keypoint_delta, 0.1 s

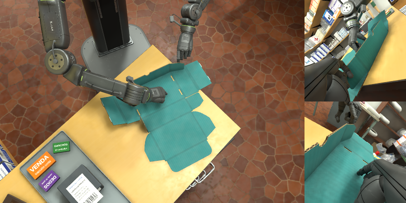R 26 1174 460, -2 100 6, 94 0 33, 62, tips 13 -12 103, 13 89 104, 5 37 62, -9 34 55, -18 33 50. L 131 1155 639, -7 94 -34, 19 35 92, 34, tips 13 -7 93, 13 -70 94, 5 -37 63, -8 -34 56, -18 -33 50. Base. Camera 1184, 1 94 35, 100 -1 0

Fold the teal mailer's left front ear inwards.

R499509499513500507485501497t499504501i499500500m500500500r500500500l500500500 L484489462504501504514498494t499500500i500499500m500500500r500500500l500500500 B500500500
